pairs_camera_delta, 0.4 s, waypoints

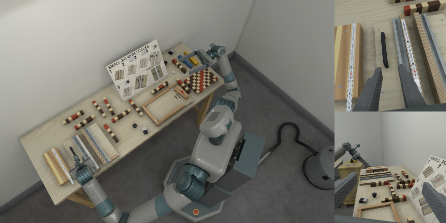R 120 -297 1490, -89 42 -17, -44 -69 57, 128. L -522 299 1370, -42 -8 90, 78 -54 31, 32. Base. Camera 1472, 2 -47 -88

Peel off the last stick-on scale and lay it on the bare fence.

R: position x=+0 y=+0 z=+0 rotation rx=+0.1 ry=+0.0 rz=+0.0 | L: position x=-19 y=+124 z=-67 rotation rx=-0.1 ry=-0.2 rz=-0.4
